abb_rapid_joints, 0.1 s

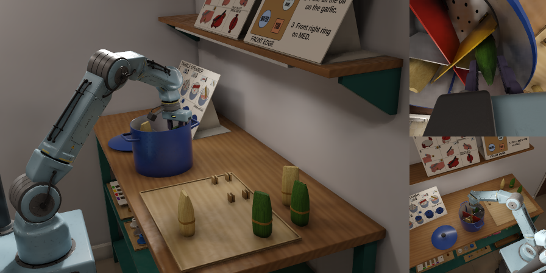R joints -16 37 26 82 -38 76 -18, 546 297 141, 0 0 -100, 64 -77 -1, 32. Torso joints 482. Camera 129 -1221 706, 31 88 -35, 93 -35 -5
MoveAbsJ [-15.7,36.8,25.6,82.1,-37.8,76.5,-17.7], vmax, fine, tool0;
g_MoveTo 31.7;
Set_torso [481.9];

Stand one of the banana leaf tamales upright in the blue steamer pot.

g_MoveTo 45.9;
